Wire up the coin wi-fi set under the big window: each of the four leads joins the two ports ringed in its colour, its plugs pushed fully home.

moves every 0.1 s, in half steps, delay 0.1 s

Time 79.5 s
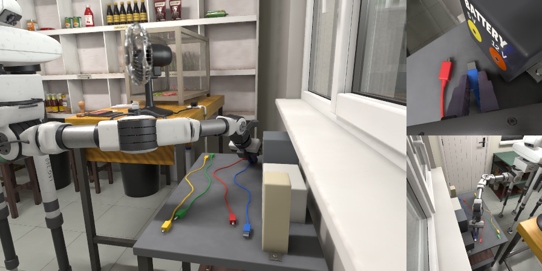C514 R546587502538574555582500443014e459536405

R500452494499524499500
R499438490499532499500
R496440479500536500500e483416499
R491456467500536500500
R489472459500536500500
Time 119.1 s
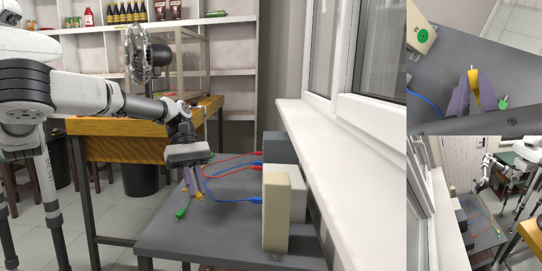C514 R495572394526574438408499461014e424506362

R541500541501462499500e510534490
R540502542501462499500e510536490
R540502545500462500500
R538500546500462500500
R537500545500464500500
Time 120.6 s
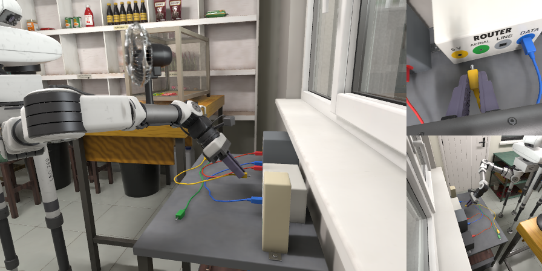C514 R527574430565574486479500402014e434518365

R528526515
R515518508
R506510503
hold
hold
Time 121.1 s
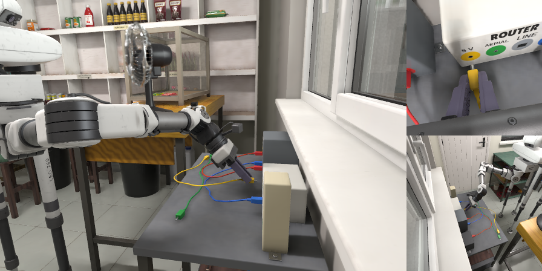C514 R532579433565574486480500402014e439522369

hold
R506500497
R513502496501498499500
R516504496
R513502496500500500500
R514500498
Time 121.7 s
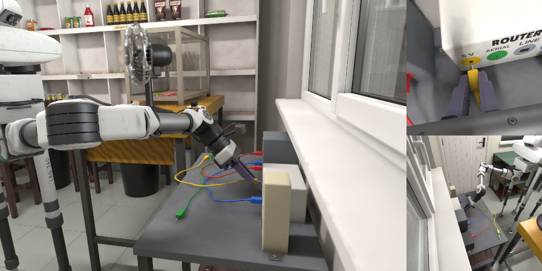C514 R534579433566574487480500402014e439523369

R514500498
R516500496
R521500494
R529500492
R531500492
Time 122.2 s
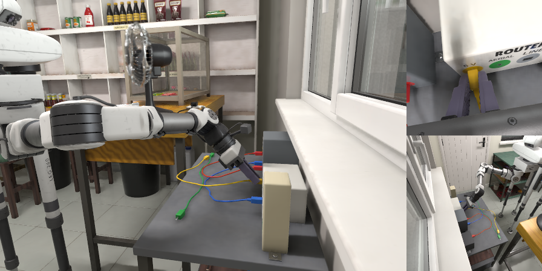C514 R537579432565575487480500402014e441524371

hold
hold
R517502495
R506502497
R504502499
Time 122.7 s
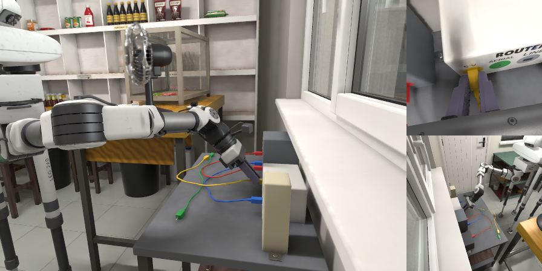C514 R537579432564575487480499402014e441524371

R504500499
hold
hold
R504500499501500499516
hold
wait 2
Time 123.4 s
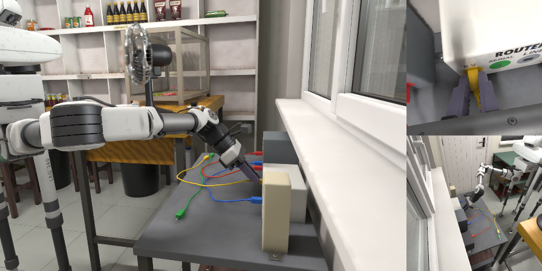C514 R537579432565575487480500402014e441524371

hold
hold
R497496500
R494490500500498500500
R486480508500490500500e487480493
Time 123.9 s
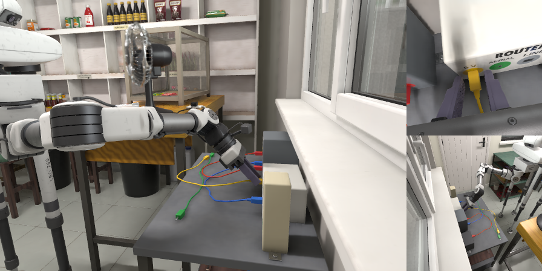C514 R538579432566574487480501402030e441524370

R474470519500478500500e478476482
R462468538500470500500
R457480560500466500500
R457492579500464500500
R459498591499464501500
